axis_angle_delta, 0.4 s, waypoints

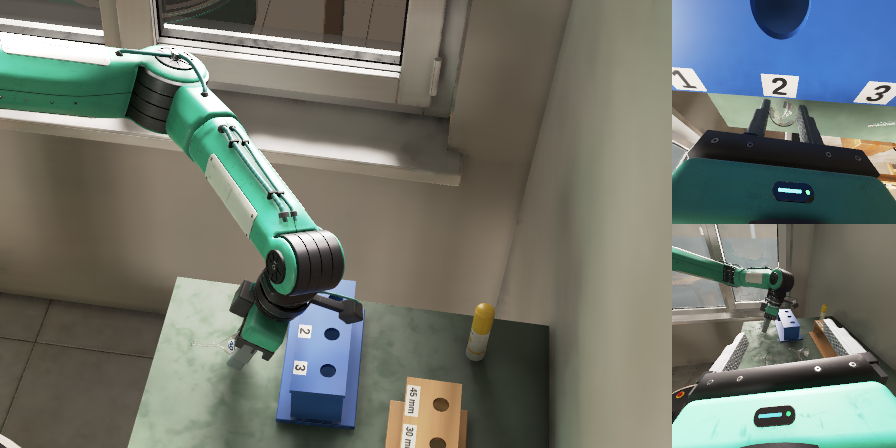R 604 -201 209, 15 99 -7, 97 -14 18, 110. L 568 133 29, -38 3 -93, -9 -100 0, 39. Camera 743 -703 1221, -5 67 -74, 99 13 5

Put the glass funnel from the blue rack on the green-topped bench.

right position: 0.0 0.0 0.0
left position: -0.1 0.0 -0.9; gripper: 3.7
